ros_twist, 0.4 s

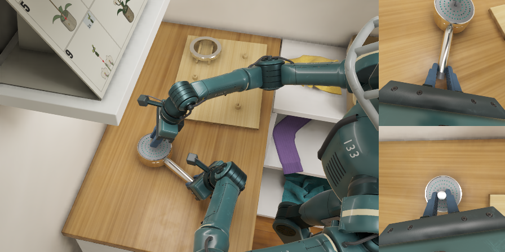R 602 -25 75, 39 14 -91, 34 -94 0, 20. L 460 45 21, 52 -25 -81, -43 -90 0, 22. Base. Camera 283 620 1077, 19 -58 -80, -95 -31 0

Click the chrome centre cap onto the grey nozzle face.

right_twist: {linear: {x: -0.001, y: -0.002, z: -0.011}, angular: {x: 0.00, y: 0.00, z: 0.00}}
right_gripper: {position: 0.010}
left_twist: {linear: {x: 0.000, y: 0.000, z: 0.000}, angular: {x: 0.00, y: 0.00, z: 0.00}}
left_gripper: {position: 0.000}
cmd_vel: {linear: {x: 0.000, y: 0.000}, angular: {z: 0.000}}
